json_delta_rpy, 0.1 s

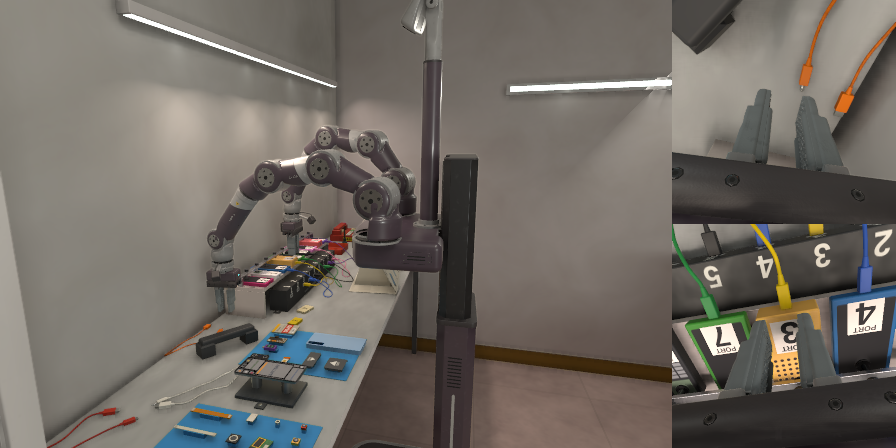R 480 -265 966, 0 0 -100, 1 100 0, 25. L 551 142 885, -1 0 -100, 99 10 -1, 24. Base. Camera -139 1280 1408, 27 -94 -20, -96 -27 -1

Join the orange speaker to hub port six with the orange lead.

{"left": {"position": {"x": 5.8, "y": 2.4, "z": -4.1}}}
